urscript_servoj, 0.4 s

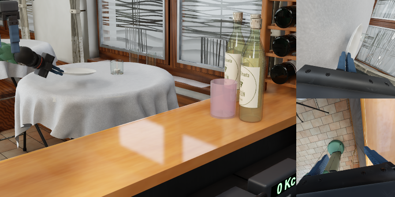R joints 7 110 16 131 -60 93 -136, 478 -430 1446, 0 0 -100, 0 -100 0, 110. L joints 85 46 -97 94 -154 51 -12, 1011 258 1171, 86 2 -51, 51 1 86, 4. Torso joints 867. Camera 36 -1532 1629, 62 73 -29, 76 -66 -1
servoj([0.1207, 1.9206, 0.2739, 2.2888, -1.0526, 1.6197, -2.3822]) # right
rq_move(0) # right
servoj([1.4805, 0.7957, -1.6918, 1.6423, -2.6846, 0.8838, -0.2106]) # left
rq_move(246) # left
set_torso([0.867])

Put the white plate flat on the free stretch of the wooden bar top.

servoj([0.1230, 1.9185, 0.2723, 2.2893, -1.0536, 1.6210, -2.3822]) # right
servoj([1.4853, 0.7854, -1.6798, 1.6650, -2.7025, 0.9169, -0.1973]) # left
rq_move(255) # left
